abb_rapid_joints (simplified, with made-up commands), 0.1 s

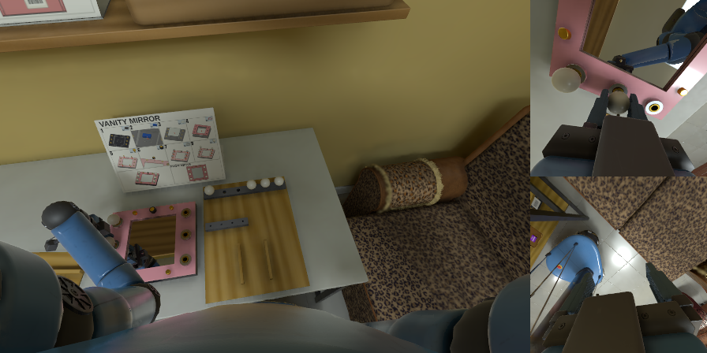R joints 99 -8 117 0 -109 -76, 31 -512 116, 0 0 -100, -40 -92 0, 94. L joints 52 8 92 0 -101 -115, 331 536 80, 0 0 -100, -89 -45 0, 36. Torso joints 772. Base. Camera 100 2 884, 54 3 -84, 5 -100 0
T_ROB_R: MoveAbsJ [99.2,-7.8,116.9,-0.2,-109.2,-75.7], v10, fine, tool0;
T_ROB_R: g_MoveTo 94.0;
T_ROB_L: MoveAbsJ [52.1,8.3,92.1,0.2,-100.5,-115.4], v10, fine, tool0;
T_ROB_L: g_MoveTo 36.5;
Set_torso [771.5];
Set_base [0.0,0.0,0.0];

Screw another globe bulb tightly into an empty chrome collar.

T_ROB_R: MoveAbsJ [99.2,-7.9,117.1,-0.2,-109.2,-75.7], v10, fine, tool0;
T_ROB_L: MoveAbsJ [52.1,8.2,91.6,0.1,-100.1,-142.9], v20, fine, tool0;
T_ROB_L: g_MoveTo 30.2;
Set_base [0.1,0.1,0.0];
